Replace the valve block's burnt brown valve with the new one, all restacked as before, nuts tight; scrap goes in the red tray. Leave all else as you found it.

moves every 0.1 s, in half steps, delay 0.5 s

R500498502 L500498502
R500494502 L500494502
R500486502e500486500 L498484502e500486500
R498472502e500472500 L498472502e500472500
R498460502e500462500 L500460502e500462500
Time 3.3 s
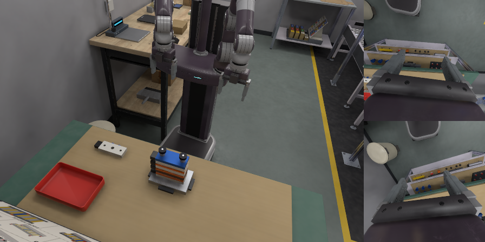C541 R485645496500600500591500459094e481553557 L561646464500600501591500458094e564553523

R500450502e501458504 L500450502e501458504
R500448502e501454504 L500446502e501456504
R500452502e500456502 L500452502e500456500
R498456502e500456500 L498456502e500456500
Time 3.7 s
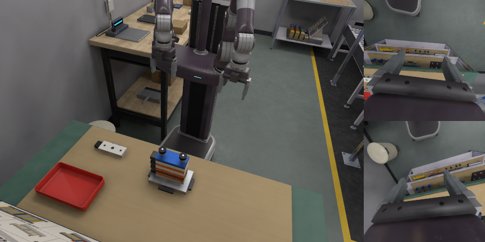C541 R485643495500600500591500459094e481552557 L561644464500600501591501458094e564552523

R500456502e500456500 L498456502e500458500
R500458502e500458500 L500456502e500458500
R500458502e500460500 L500458502e500458498
R498456502e500458500 L500458502e500458500
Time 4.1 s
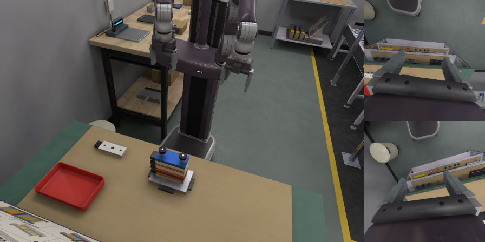C541 R485632496500600500591500459094e481543557 L561634464500600501591500458094e564543524

R498456502e500458500 L498456502e500458500
R500458502e500460500 L498458502e500458500
R500458502e500460500 L500458502e500458500
R500460502e500460500 L500460502e500458498
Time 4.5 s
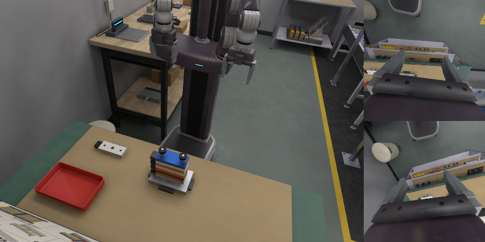C541 R485623496500600500591500459094e481534557 L561624464500600501591500458094e564533524

R498470502e499462496 L500468502e499460496
R498482502e499472496 L498482502e499472496
L498492502
hold
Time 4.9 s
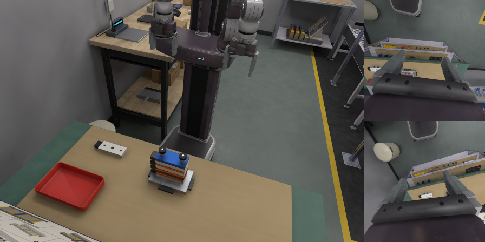C541 R485615495500600500591500458094e481525557 L561616464500600501591500458094e564524523

hold
hold
hold
R485498510 L494504501500514500500
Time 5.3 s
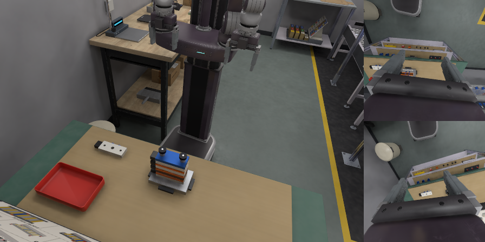C541 R485609496500600500591500459094e481517557 L561610464500600501591501458094e564516522

R468498517 L486510502500532500492
R449498525 L472520502500556500500
R438498531 L462530499498578498493
R443498528 L453536499498596498500
R458498520 L449538499500608500493
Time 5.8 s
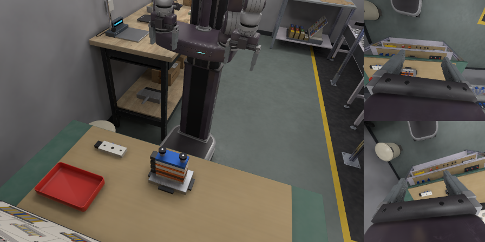C541 R485609496500600500591500459094e481517557 L561610464500600501591501458094e564516523

R479498511 L449542499500612500500
L449544497500612500493
L447542497500612500500
L447540499498610502493
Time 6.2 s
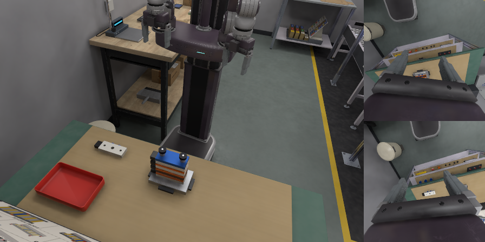C541 R475609500500600499591499459094e479516561 L555615463500600501568500426080e563517520

L447542499498610502500
L449542499500612500493
L449542499500612500500
L449540499498610502494
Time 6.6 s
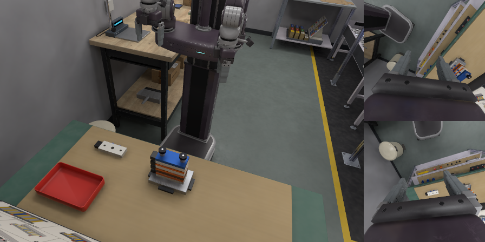C541 R470609503500600499591500459094e478516563 L544624463501600500492501400066e558520513

L452538501500602502500
L458534500500590502500
L470524500498566502500
L482514501498542502500
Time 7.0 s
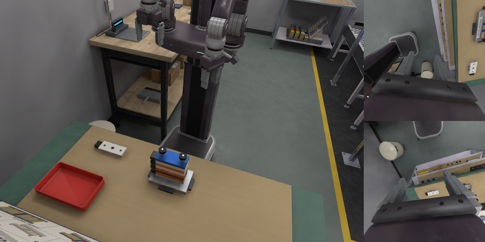C541 R470609503500600500591500459094e478516563 L533633462501600500421501439052e551525506

R501498504 L492506501500522500500
L498500502
L500498502
hold
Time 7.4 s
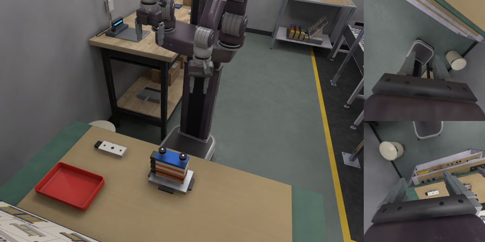C541 R470609502500600500591500459094e478516563 L523642462501600500401501511046e544531500

hold
hold
L503498504
R501498504 L503496506
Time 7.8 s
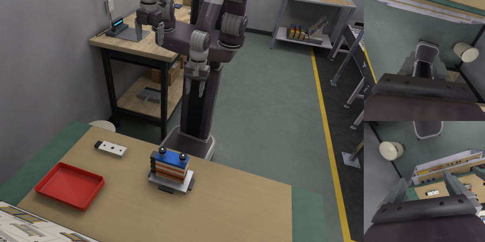C541 R469609503500600500591500459094e478516563 L520644461501600500405501531046e542532499

hold
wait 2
R502498502
B505500501
L500498502 B515501503
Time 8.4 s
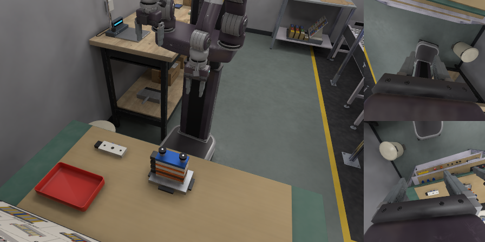C541 R469609503500600500591500459094e478516563 L521644462500600500405500530046e542532499

B526503505
L497502492500500500500 B535504507
L499504490 B544504508
B551505509
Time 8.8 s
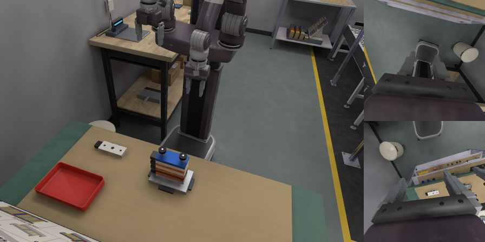C541 R469609503500600500591500459094e478516563 L521644462500600500405500530046e542532499

B557506511
B561506512
B563506512
B563506512
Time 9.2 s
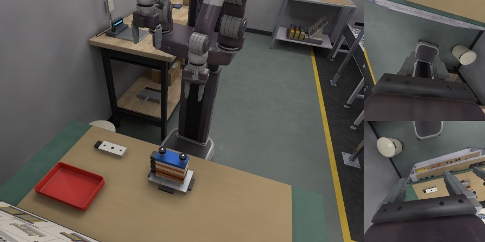C541 R467608491500600499592500460094e474516552 L519644450500600499404500529046e540532490

B562506512
B557506511
B552505510
R502496508 B545504508
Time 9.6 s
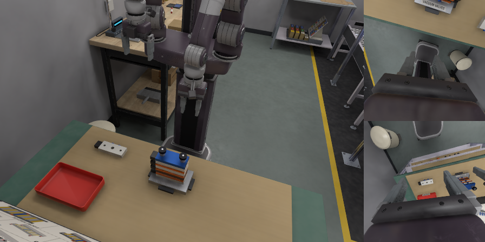C541 R462608464500600500593500463094e467516528 L515644426500600499403500526046e535532468

B536503507
B527503505
B517502503
hold
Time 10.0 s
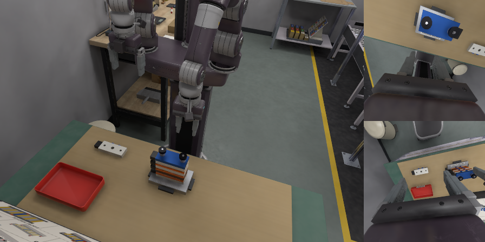C541 R457609437500600500594500466094e461516501 L511644400500600500402500522046e530532443

hold
hold
hold
hold
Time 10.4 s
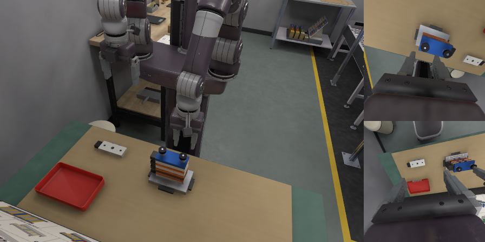C541 R455609422500600500595500468094e457516485 L510644386500600500402500520046e528531428

hold
hold
hold
hold
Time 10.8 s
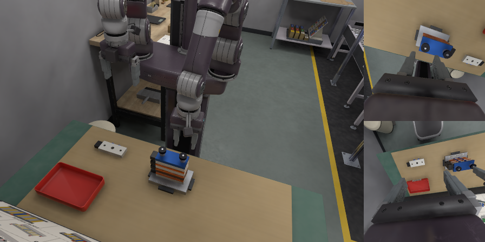C541 R455608422500600499595500468094e456516483 L510644387500600499402500520046e527531426

hold
L500508500
L498520496
L498534496
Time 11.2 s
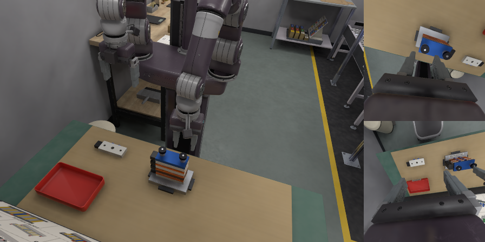C541 R455609421500600500595500468094e456516482 L510644386500600500402500520046e527532426

L498542496
L500542496
L500538500
L500526502
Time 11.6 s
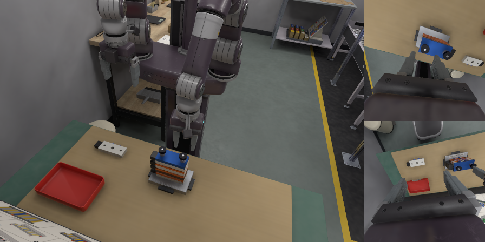C541 R455608422500600500595500468094e456516482 L510645386500600500402500520046e527532425

L500514502
L500504502500498502500
L500500502
L502498502500500500500
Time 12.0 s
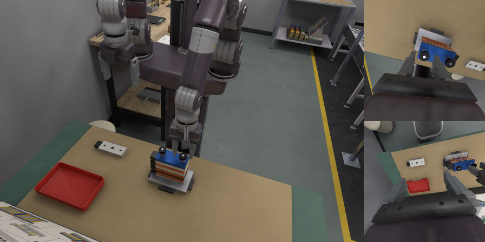C541 R455608422500600500595500468094e456516482 L509654385501600500402501520046e525538420

L502498502500500500460
L500498502500500500460
L500498502500500500469
hold
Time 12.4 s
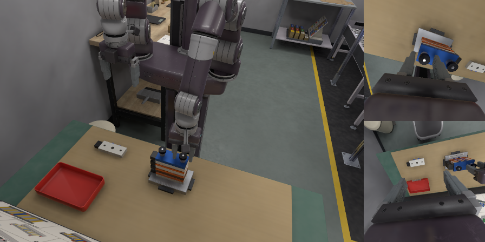C541 R455608422500600500595500468094e456516482 L509658385500600500402500520046e524540418

hold
hold
hold
hold
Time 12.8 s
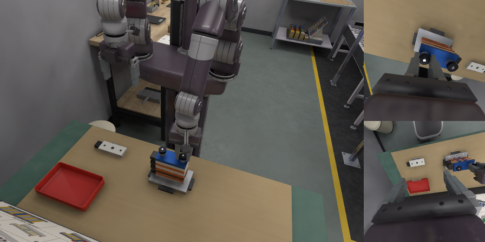C541 R455608422500600500595500468094e456516482 L509657385500600500402500520027e524540418

L500498502500450500500
L498498502500400500500
L498498500500382500500
L498498500500382500500
L500498500500380500500
L500498500500380502500
L500498500500380502500
L500498500500380502500
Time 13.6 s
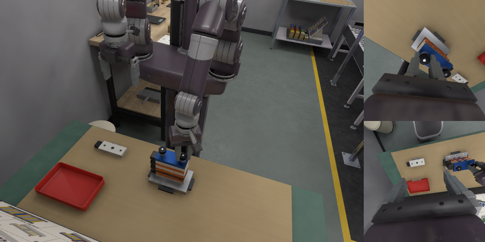C541 R455608422500600500595500468094e456516482 L509657385500600500404500473027e524540418

L500498500500380502500
L500498500500380502500
L500498500500380500500
L502498500500380500500
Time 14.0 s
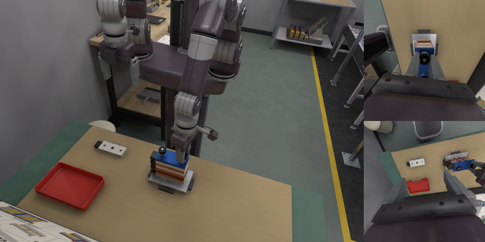C541 R454608422500600500595500468094e456516482 L509657384500600500461500408027e524540418

L502498502500380502500
L502498502500380502500
L502498502500380502500
L502498502500382502500
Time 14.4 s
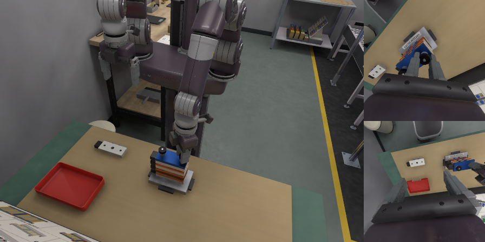C541 R455608422500600500595500468094e456516482 L509657384500600500548500412027e524541418

L502498502500380502500
L500498502500380502500
L500498502500380502500
L500498502498380502500
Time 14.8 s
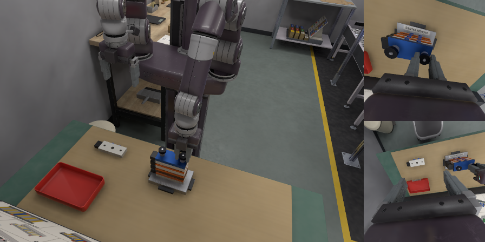C541 R455608422500600500595500468094e456516482 L509657384500600500599500483027e524541418

L500498502498380502500
L500498502498380502500
L500498502498380502500
L500498502498380502500
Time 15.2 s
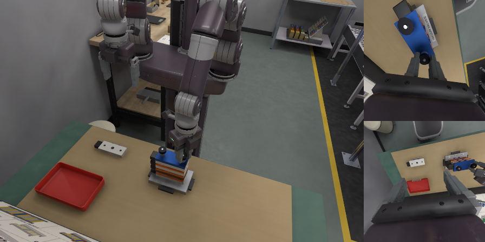C541 R455608422500600500595500468094e456516482 L509657384501600500575499566027e524541418

L498498502498380502500
L498498502498388500500
L500498502498430500500
hold
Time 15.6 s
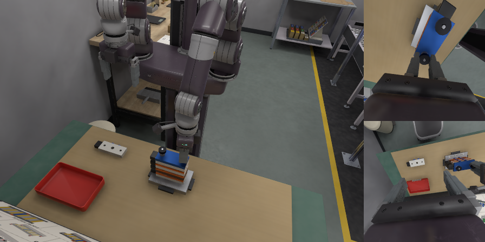C541 R455608422500600500595500468094e456516482 L510657384500600501495499600027e524541418

L500498502500496500500
hold
hold
L500498502500500500511
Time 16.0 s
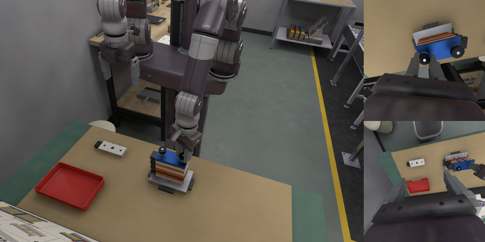C541 R455608422500600500595500468094e456516482 L509657385500600500423500563027e524540418

hold
hold
hold
L500498502500510500500
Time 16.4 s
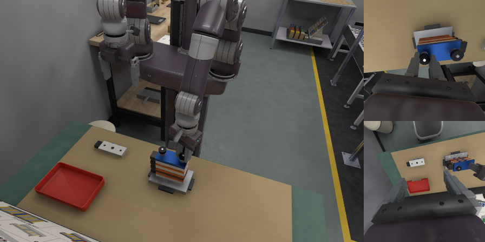C541 R455608422500600500595500468094e456516482 L509657385500600500420500560027e524540418

L500498502500550500500
L500500502498594500500
L502500502498616500500
L502498502500620498500
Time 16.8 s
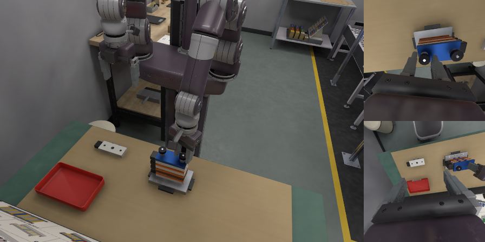C541 R455608422500600500595500468094e456516482 L509657385500600500420500559038e524540418

L500498502500620498500
L500498502500620500500
L500498502500620500500
L500498502500620498500
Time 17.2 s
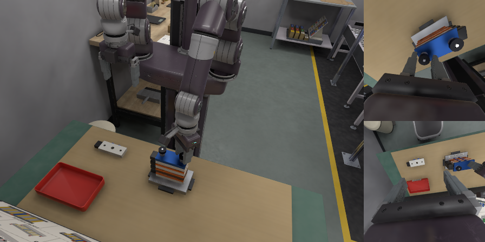C541 R455608422500600500595500468094e456516482 L509657385500600500456500590038e524540418

L500498502500620498500
L500498502500618500500
L500500502500618500500
L502500502500620498500
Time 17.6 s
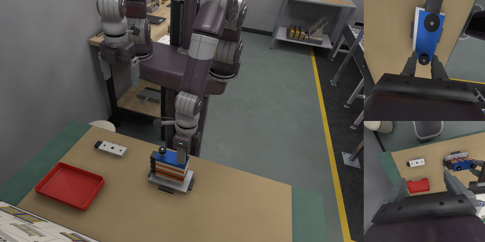C541 R455608422500600500595500468094e456516482 L509657384500600500543500590038e524540418

L502498502500620498500
L500498502500620500500
L500498500500620500500
L500498500500620498500
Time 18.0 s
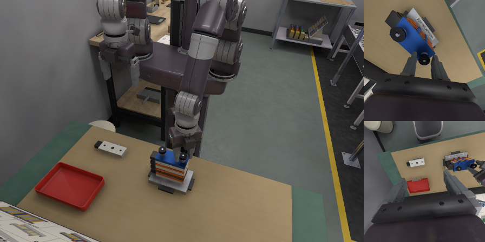C541 R455608422500600500595500468094e456516482 L509657384500600500597500523038e524540418

L500498502498618498500
L500498502498618500500
L500498502500620500500
L500498502500620498500
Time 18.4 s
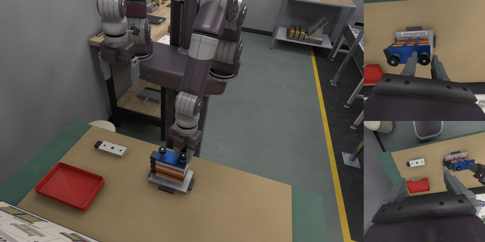C541 R455608422500600500595500468094e456516482 L509657384500600500578500437038e524540418

L500498502500620498500
L500498502500618500500
L502500502500620500500
L502500502498620500500
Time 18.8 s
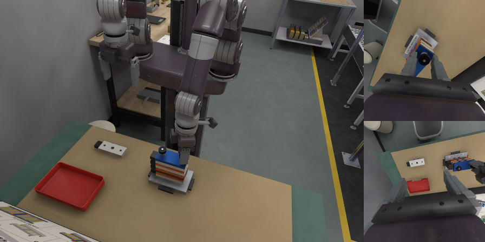C541 R455608422500600500595500468094e456516482 L509657384500600500500500400038e524540418

L500498502498620500500
L500498502500612500462
L500498502500570500500
hold
